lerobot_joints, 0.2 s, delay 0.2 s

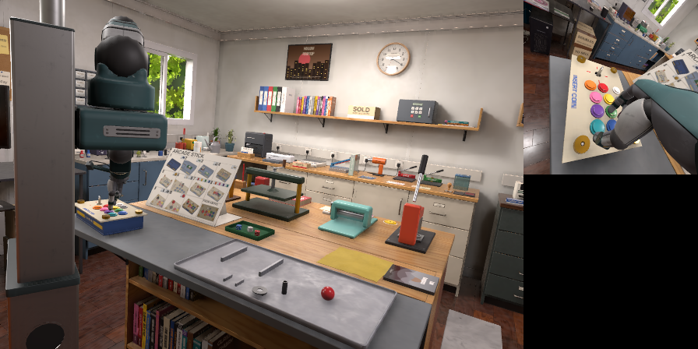R joints -77 63 125 -46 12, 137 422 102, -12 6 -99, 39 92 1, 28, tips 16 16 124, 15 76 126, 6 43 74. Torso joints 860. Base. Camera -138 -836 452, 58 80 -16, 82 -57 9
{"j1.pos": -76.7, "j2.pos": 63.4, "j3.pos": 124.6, "j4.pos": -46.0, "j5.pos": 12.1, "grip.pos": 30, "thumb_x.pos": 15.9, "thumb_y.pos": 16.3, "thumb_z.pos": 124.1, "index_x.pos": 15.2, "index_y.pos": 75.8, "index_z.pos": 125.5, "middle_x.pos": 5.8, "middle_y.pos": 43.5, "middle_z.pos": 74.4, "t1.pos": 860.4, "forward.pos": 0.0, "left.pos": 0.0, "turn_left.pos": 0.0}

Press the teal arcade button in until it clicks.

{"j1.pos": -76.7, "j2.pos": 61.2, "j3.pos": 126.0, "j4.pos": -45.2, "j5.pos": 12.1, "grip.pos": 27, "thumb_x.pos": 15.5, "thumb_y.pos": 18.5, "thumb_z.pos": 124.1, "index_x.pos": 14.6, "index_y.pos": 75.1, "index_z.pos": 125.5, "middle_x.pos": 6.3, "middle_y.pos": 43.5, "middle_z.pos": 73.8, "t1.pos": 860.4, "forward.pos": 0.0, "left.pos": 0.0, "turn_left.pos": 0.0}
